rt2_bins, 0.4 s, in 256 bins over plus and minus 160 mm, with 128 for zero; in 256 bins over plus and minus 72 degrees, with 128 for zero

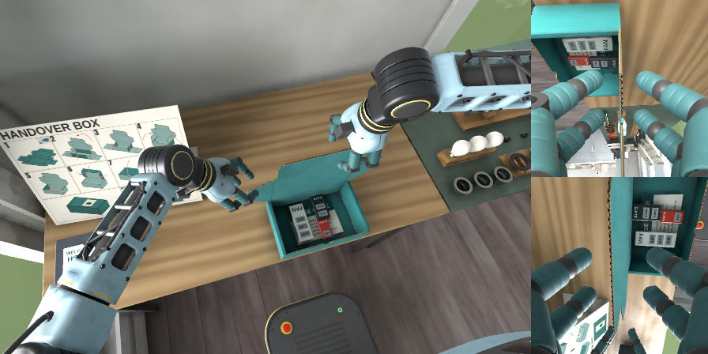R 465 -32 1114, 17 0 -98, -98 1 -17, 42, tips 19 -29 131, 19 29 131, -19 29 131, -19 -29 131. L 483 176 1010, 4 -55 -84, 100 -2 6, 25, tips 19 21 131, 19 -21 131, -19 -21 131, -19 21 131. Base. Camera 231 214 1607, 40 -14 -91, -28 -96 2

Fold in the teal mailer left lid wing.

0 139 127 95 128 127 129 221 128 138 128 128 117 128 128 118 128 128 138 129 128 128 128 128 128 128 196 128 128 128 128 128 128 128 128 128 128 128 128 128 128 128
